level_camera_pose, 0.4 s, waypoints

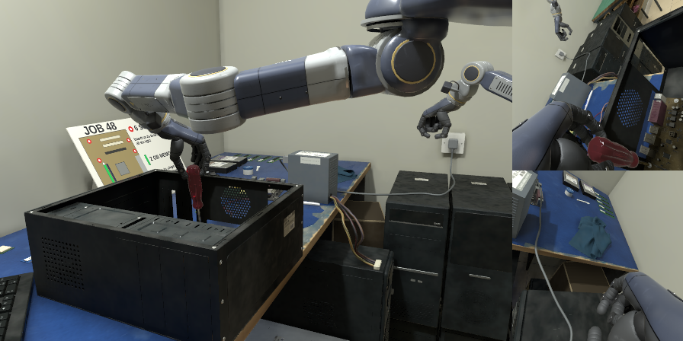R 563 219 1285, 0 100 0, -54 0 84, 8, tips 18 31 106, 18 63 108, 7 43 74, -10 40 66, -22 39 60. L -157 227 936, 2 98 21, -90 11 -42, 22, tips 17 -29 124, 24 -68 125, 4 -64 125, -13 -62 121, -28 -65 109. Base. Camera 411, 0 24 97, 100 2 0
R641555571500600500446500584008t500500500i500500500m500500500r500500500l500500500 L461557484502598521410511458022t500500500i500500500m500500500r500500500l500500500 B500500500

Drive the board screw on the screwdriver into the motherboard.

Ri499500500m499500500r500500499 L460553483498598518446514417007t506463483i496527489m500507497l500499500
